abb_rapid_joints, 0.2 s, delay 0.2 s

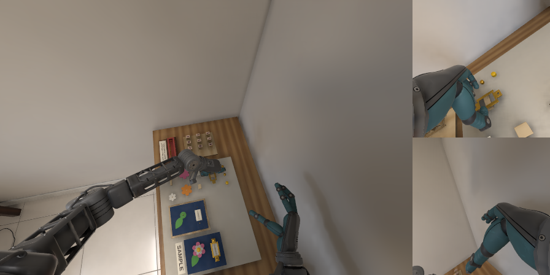R joints -46 13 -10 138 -7 -2 63, 373 -126 343, 62 68 -38, 77 -44 46, 96, tips 15 -12 123, 21 106 124, 4 106 125, -13 107 122. L joints 25 25 -53 76 56 -43 -33, 496 74 51, -1 0 -100, -49 87 0, 30, tips 16 -16 107, 16 -78 108, 6 -43 74, -10 -40 66. Torso joints 573. Base. Camera 224 20 901, 48 15 -87, 31 -95 0
T_ROB_R: MoveAbsJ [-45.7,13.5,-9.7,137.9,-7.2,-2.4,62.7], vmax, fine, tool0;
T_ROB_R: g_MoveTo 96.0;
T_ROB_R: Set_thumb [14.9,-12.0,123.1];
T_ROB_R: Set_index [21.1,105.6,124.2];
T_ROB_R: Set_middle [3.9,106.3,125.3];
T_ROB_R: Set_ring [-12.5,106.7,121.6];
T_ROB_L: MoveAbsJ [24.7,25.1,-52.6,76.1,55.9,-42.9,-33.2], vmax, fine, tool0;
T_ROB_L: g_MoveTo 29.6;
T_ROB_L: Set_thumb [16.0,-16.0,106.9];
T_ROB_L: Set_index [15.9,-77.7,107.8];
T_ROB_L: Set_middle [6.3,-43.5,74.0];
T_ROB_L: Set_ring [-10.2,-39.9,65.6];
Set_torso [573.0];
Set_base [0.0,0.0,0.0];

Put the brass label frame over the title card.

T_ROB_R: MoveAbsJ [-45.6,13.6,-9.7,137.9,-7.2,-2.5,62.7], vmax, fine, tool0;
T_ROB_L: MoveAbsJ [24.6,24.2,-52.8,73.9,56.3,-41.4,-34.7], vmax, fine, tool0;
T_ROB_L: g_MoveTo 29.4;
T_ROB_L: Set_thumb [15.4,-16.2,107.2];
T_ROB_L: Set_index [15.6,-78.0,108.1];
T_ROB_L: Set_middle [6.3,-43.7,73.3];
T_ROB_L: Set_ring [-10.3,-40.1,65.0];
Set_base [-0.1,-0.1,0.0];
